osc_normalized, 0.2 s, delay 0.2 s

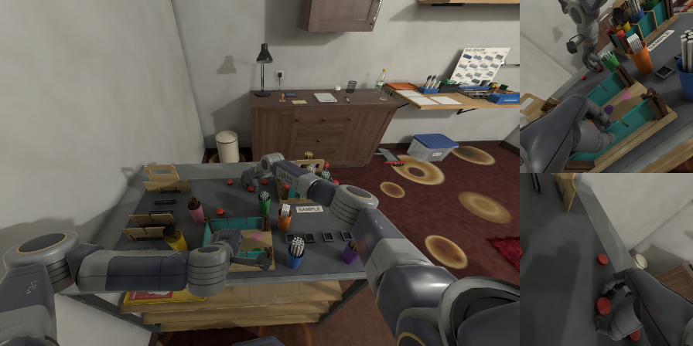R 703 -66 24, 0 0 -100, 83 56 0, 37, tips 15 20 124, 24 73 125, 6 73 125, -10 40 66, -22 39 59. L 378 18 88, 3 -2 -100, -98 19 -3, 0, tips 15 -39 125, 24 -55 126, 5 -54 126, -10 -43 56, -22 -42 51. Base. Camera 117 -13 647, 73 -12 -67, -16 -99 0

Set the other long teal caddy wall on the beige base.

[0.000, 0.000, 0.000, 0.000, 0.000, 0.000, 0.43, 0.000, 0.000, 0.000, 0.000, -0.012, 0.000, 0.000, -0.012, 0.000, 0.000, 0.000, 0.000, 0.000, 0.000, 0.000, 0.000, 0.000, 0.000, 0.000, 0.000, 0.000, 0.70, 0.001, 0.045, 0.000, 0.001, -0.035, -0.001, 0.000, -0.042, -0.001, 0.001, 0.008, 0.015, 0.000, 0.000, 0.000, 0.000, 0.000, 0.000]
